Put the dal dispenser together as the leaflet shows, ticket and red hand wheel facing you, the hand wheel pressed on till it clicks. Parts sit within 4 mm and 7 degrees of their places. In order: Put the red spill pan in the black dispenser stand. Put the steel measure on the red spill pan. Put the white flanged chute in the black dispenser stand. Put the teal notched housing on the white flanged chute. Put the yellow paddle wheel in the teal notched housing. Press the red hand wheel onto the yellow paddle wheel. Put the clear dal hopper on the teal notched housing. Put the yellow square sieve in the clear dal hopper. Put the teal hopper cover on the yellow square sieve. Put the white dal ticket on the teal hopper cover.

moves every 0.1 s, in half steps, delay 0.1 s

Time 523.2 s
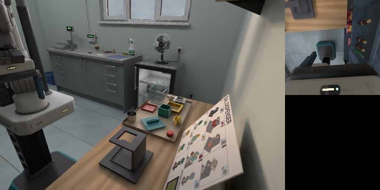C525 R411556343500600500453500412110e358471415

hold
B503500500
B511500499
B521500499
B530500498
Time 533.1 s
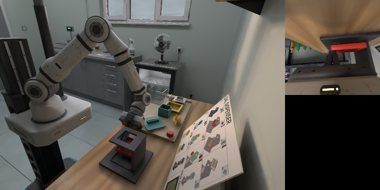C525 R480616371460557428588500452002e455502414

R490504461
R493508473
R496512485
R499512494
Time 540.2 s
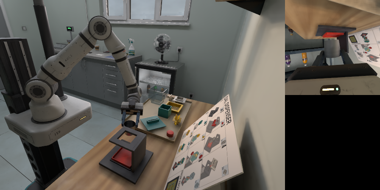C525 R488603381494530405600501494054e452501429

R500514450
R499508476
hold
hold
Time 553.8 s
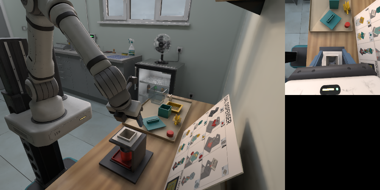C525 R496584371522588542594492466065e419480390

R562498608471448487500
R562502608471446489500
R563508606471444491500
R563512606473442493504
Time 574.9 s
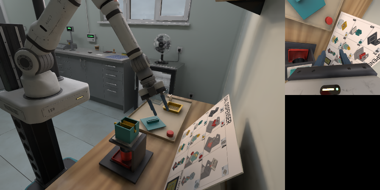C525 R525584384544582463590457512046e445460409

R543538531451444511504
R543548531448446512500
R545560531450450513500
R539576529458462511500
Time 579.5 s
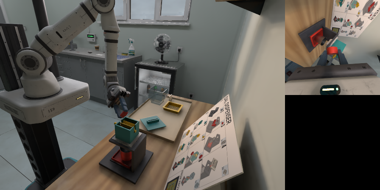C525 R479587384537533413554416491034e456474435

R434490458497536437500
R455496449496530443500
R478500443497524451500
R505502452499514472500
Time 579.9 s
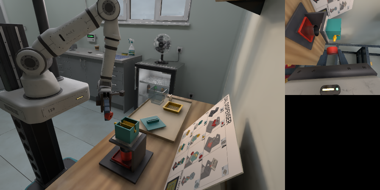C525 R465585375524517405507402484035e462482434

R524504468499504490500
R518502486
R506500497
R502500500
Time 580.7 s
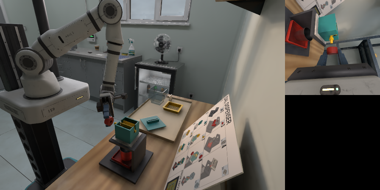C525 R468586367521514403493401485035e465485426

R517500490
R513500491
R511500495500500498500
R511500495
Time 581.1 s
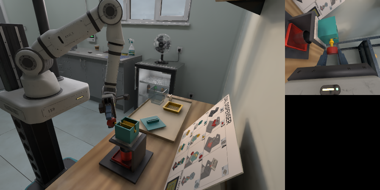C525 R471586365521513403492401485035e466485424

R513500493
R511500493
R509500495
R511500495
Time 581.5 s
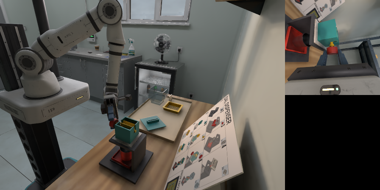C525 R473586364520513403491401485035e466485422

R511498495
R511498495
R506500497
hold
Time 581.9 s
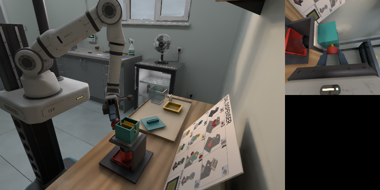C525 R475586363520513403491401485035e466485421

hold
R500502500
R496502502
R492500503
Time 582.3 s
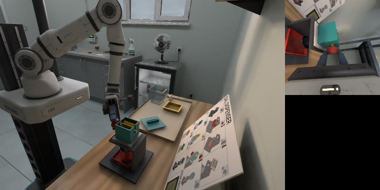C525 R475586363520512403491401485035e466485421

R489500505
hold
R498500502
hold
hold
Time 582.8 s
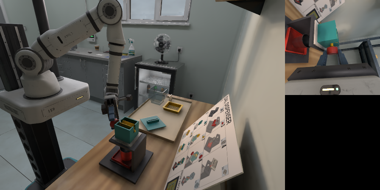C525 R474586364521512403491401485035e466485422

R502500500
R504500498500500502511
hold
R502500498
hold
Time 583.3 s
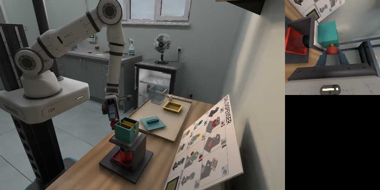C525 R474586364521512403491401486042e466485421

R498500502
R483500510
R465500522502500500500
R455498545504500498500
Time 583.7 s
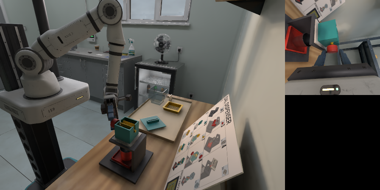C525 R472586365521513403492401485046e466485422

R458496568506500497497
R485496597519500494500
R517498619533502490500
R538498627544502487496
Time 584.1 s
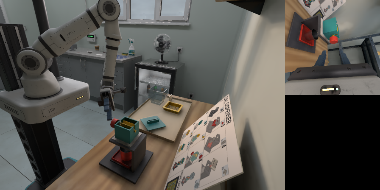C525 R467585382522522405488404475043e460481437

R550498628548502485493
R560500626552504486500
R571500623554506486497
R577500621552508488500
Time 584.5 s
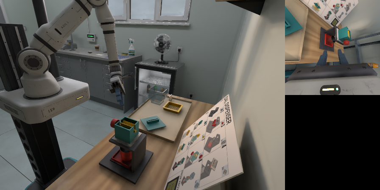C525 R478585409523551417477420444033e444467447

R579500620552510488496
R581500620553512490500
R583498618553512492497
R586498614553514494500
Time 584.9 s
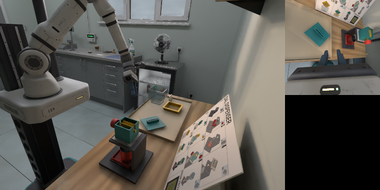C525 R494586435522577440466449421026e438461446

R588502615551514494497
R588504615549516495500
R586506612548516499500
R583508604544514501500
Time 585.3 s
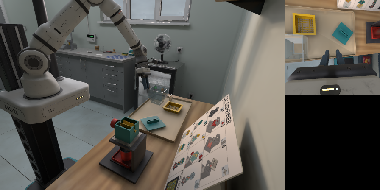C525 R515586463519594472453484413023e444467447

R576512591536512500500
R557518565522508500500
R536522540512502499497
R518516518506500499497
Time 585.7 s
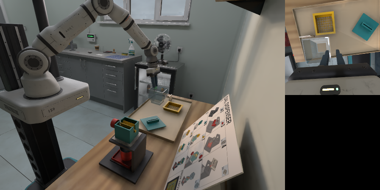C525 R526590477517598487448498415023e450474450

hold
hold
hold
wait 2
R498514500500500502500
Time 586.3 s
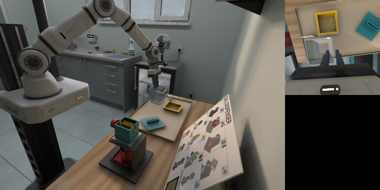C525 R528591478518598489448500415020e451477451

R496530502
R498542502
R498544500
R498540500
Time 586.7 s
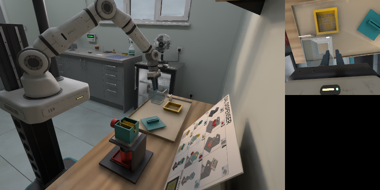C525 R527597478517598489448499415020e453480452

R500532500
R500518500
hold
hold
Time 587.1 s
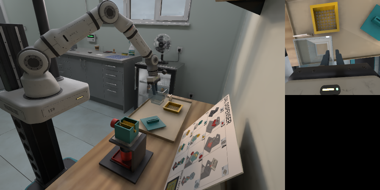C525 R527604478517598489448499415020e455484453

R500498500500500500481
hold
hold
hold
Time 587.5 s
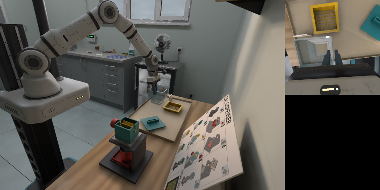C525 R527603478517598489448499415009e455484453

hold
hold
R500482500
R498460498
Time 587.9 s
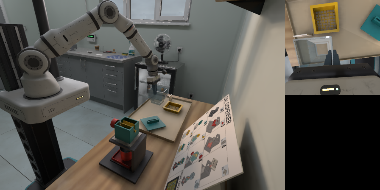C525 R527603478517598489448499415004e455484453

R495432487
R489414471
R482408444
R473410418
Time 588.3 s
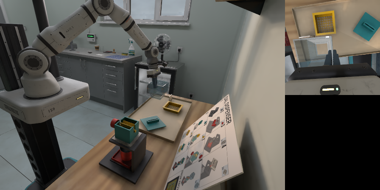C525 R525588474517598489448499415004e451475449

R467418402
R463430395500498500500
R462440389
R463446385
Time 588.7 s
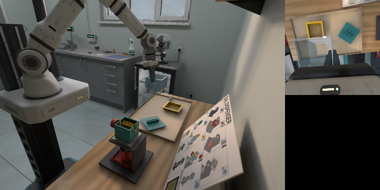C525 R518572452517598490449500414004e440459436

R463452383
R461458381
R459462381498498500500
R459464379
